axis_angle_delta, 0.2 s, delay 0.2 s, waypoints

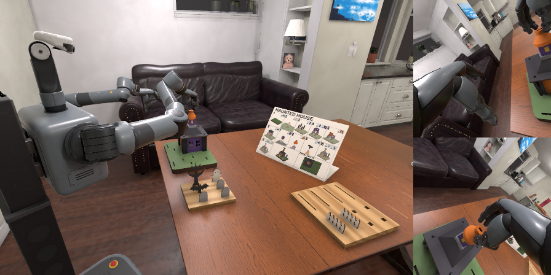R 718 58 278, 10 -5 -99, 99 -3 10, 33, tips 17 22 123, 26 72 125, 6 72 125, -13 41 60. L 628 289 272, 34 0 -94, -94 0 -34, 96, tips 17 13 122, 29 -106 123, 6 -107 125, -18 -107 121. Base. Camera -152 -847 673, 68 61 -42, 67 -74 1

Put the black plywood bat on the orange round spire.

right position: -0.7 -0.7 2.0; rotation: -0.03 -0.13 -0.99 0.5; gripper: 4.1; thumb: 0.0 -0.4 0.0; index: 0.0 0.4 0.1; middle: 0.0 0.3 0.1; ring: 0.0 -0.1 0.6
left position: 0.0 -0.1 0.0; rotation: 0.90 -0.43 0.12 0.2
base: -0.1 0.0 0.0
